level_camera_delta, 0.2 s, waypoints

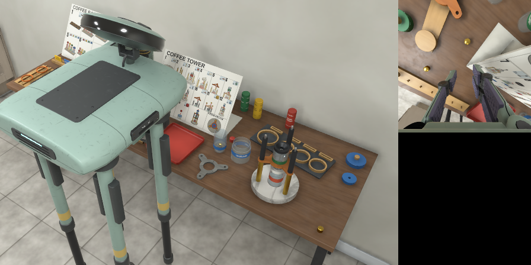R -234 1100 1626, 1 100 -1, 100 -1 2, 34. Base. Camera 1253, 1 66 75, 100 -2 0

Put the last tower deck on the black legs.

R489508551501500501500 B500500500
